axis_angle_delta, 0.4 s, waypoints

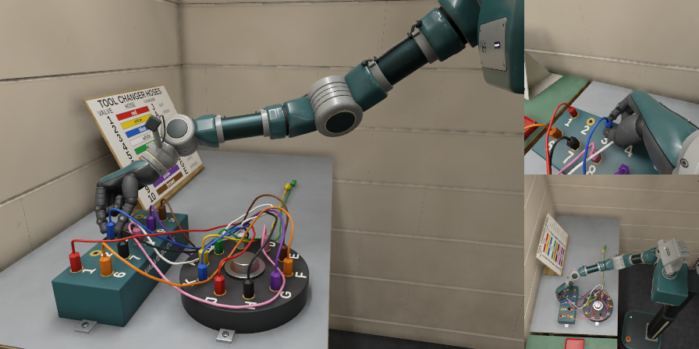R 682 92 95, -18 62 -77, 97 25 -2, 3, tips 14 34 125, 17 57 126, 6 45 63, -10 43 55, -22 42 51. Base. Camera 223 578 404, 31 -90 -32, -95 -32 1

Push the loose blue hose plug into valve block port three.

rotation: -0.34 0.93 0.12 0.3; gripper: 0.3; thumb: 0.1 -0.4 -0.1; index: -0.2 0.7 -0.1; middle: 0.0 -0.1 0.7; ring: 0.0 -0.4 0.9; little: 0.1 -0.2 0.6
base: 0.0 0.0 0.0
